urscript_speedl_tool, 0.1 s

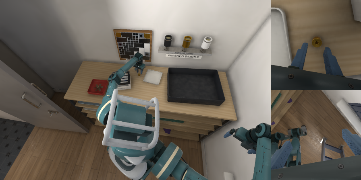R 484 772 143, 0 100 0, 75 0 -67, 110. L -31 1018 878, -1 100 0, -84 -1 54, 35. Base. Camera 1055, -6 84 55, 100 7 0

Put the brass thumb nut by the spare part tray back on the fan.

speedl(in_tool([0.000, 0.000, 0.000, 0.00, 0.00, 0.00]), a=5) # right
rq_move(0) # right
speedl(in_tool([0.038, 0.000, 0.019, 0.00, 0.00, 0.00]), a=5) # left
rq_move(173) # left
set_base([0.000, 0.000, 0.00])
